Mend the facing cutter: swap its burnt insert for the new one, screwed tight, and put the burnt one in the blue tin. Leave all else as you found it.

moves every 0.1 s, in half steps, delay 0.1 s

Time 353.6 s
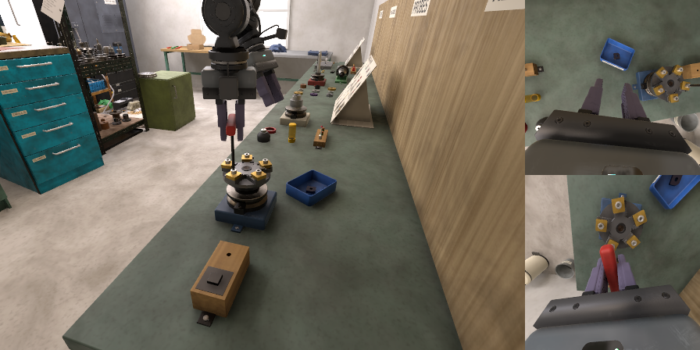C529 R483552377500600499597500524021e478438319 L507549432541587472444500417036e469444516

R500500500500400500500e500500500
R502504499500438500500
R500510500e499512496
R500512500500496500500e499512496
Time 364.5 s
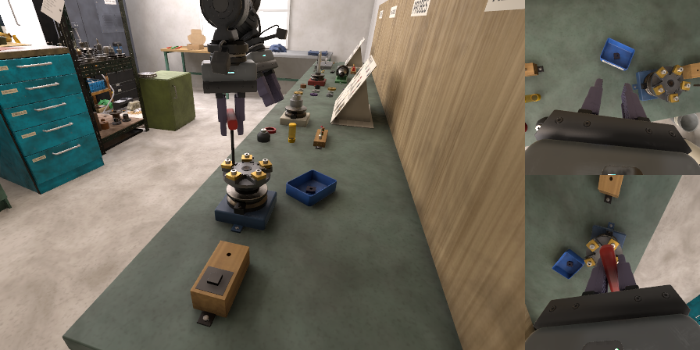C529 R483549378500600500405500468021e477443315 L507549432541587472444500417036e469445516

R502498456501462502500
R500496437500470500500e494474452
R498496430500468500500e491472448
R501496427500466500500e488474443
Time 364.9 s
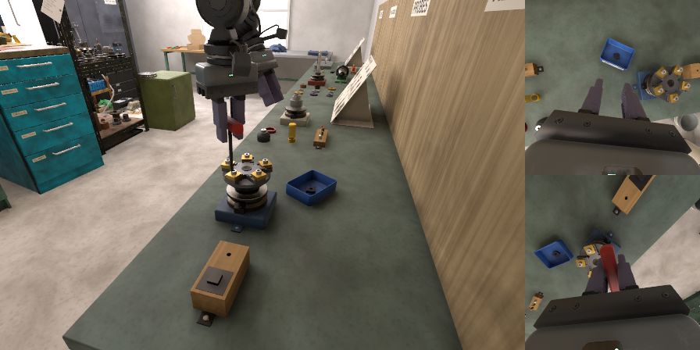C529 R483549365500600500418500443021e476438305 L507549432541587472444500417036e469444516

R502498429500466500500e485472442
R501498431501466502500
R499502434501466502500
R502514441500468500500e480502454 Le500500500
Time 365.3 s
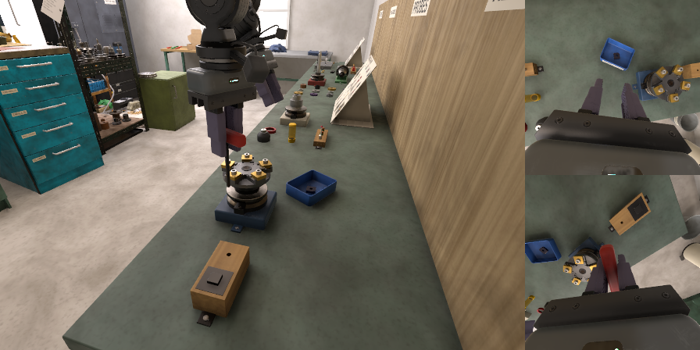C529 R483549350499600500436499423021e473433293 L507549432541587472444500417036e469445517

R501526452500468500500e481524458
R499542463500468500500e481548462 Le505496496
R500552473500470500500e486550479
R501564483499472498500e490552495
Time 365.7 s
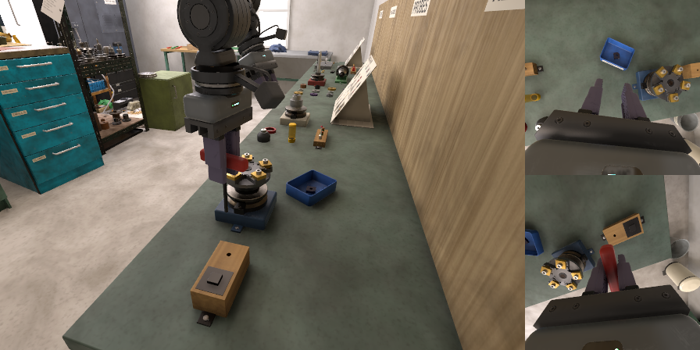C529 R483557341499600500456499410021e469441286 L507548432542586472444500417036e469444516

R499574490499474498500e489564499
R498568494500478500500e490556503
R499554498500482500500e491546505
R502530501
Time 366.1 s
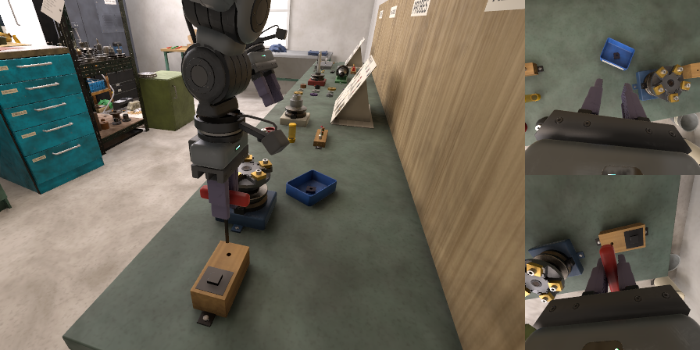C529 R483572340499600500472499404021e467453287 L507549432542587472444500417036e470444516

hold
hold
R499498498500498500500
hold
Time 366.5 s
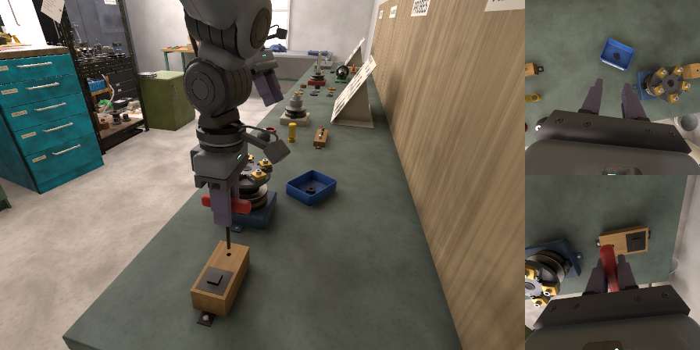C529 R483573340499600500474499404021e467454287 L507549432541587472444500417036e470444516

hold
R500510500
R500518500
R498520501
